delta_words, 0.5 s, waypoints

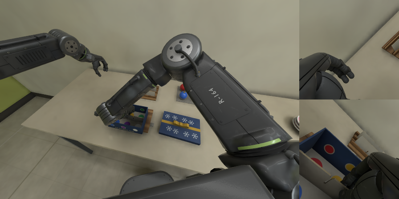R -123 472 305, 4 100 4, 27 -5 96, 1, tips 12 30 105, 20 42 106, 5 44 106, -8 36 48, -18 35 44. L -254 305 468, 1 100 0, -29 0 -96, 38, tips 13 -14 104, 20 -64 105, 5 -64 105, -8 -34 56, -18 -33 50. Base. Camera 527, 0 75 66, 100 0 0

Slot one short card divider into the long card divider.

R right 0 tipaway 0 open 22t500491500i500512500m500513500r500497503l500499502 L away 1 tipaway 0 open 1t500500500i500500500m500501500r500500501l500500500 B500500500
